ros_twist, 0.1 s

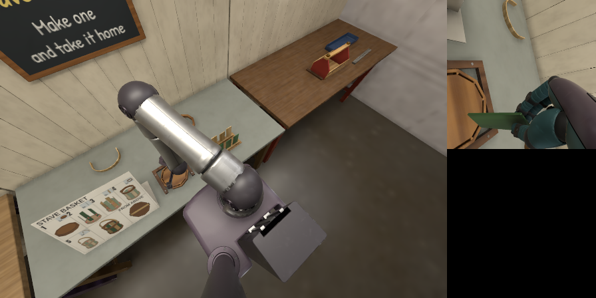R 470 113 168, 27 -32 -91, 81 59 3, 0, tips 14 39 124, 20 55 125, 4 54 125, -10 40 66, -21 39 59. Base. Camera -6 116 1033, 37 -29 -88, -61 -79 0

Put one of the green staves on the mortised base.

twist: {linear: {x: 0.077, y: 0.204, z: -0.025}, angular: {x: 0.01, y: -0.06, z: 0.67}}
gripper: {position: 0.000}
thumb: {thumb_x: 0.000, thumb_y: 0.000, thumb_z: 0.000}
index: {index_x: 0.000, index_y: 0.000, index_z: 0.000}
middle: {middle_x: 0.000, middle_y: 0.000, middle_z: 0.000}
ring: {ring_x: 0.000, ring_y: 0.000, ring_z: 0.000}
little: {little_x: 0.000, little_y: 0.000, little_z: 0.000}
cmd_vel: {linear: {x: 0.000, y: 0.000}, angular: {z: 0.00}}
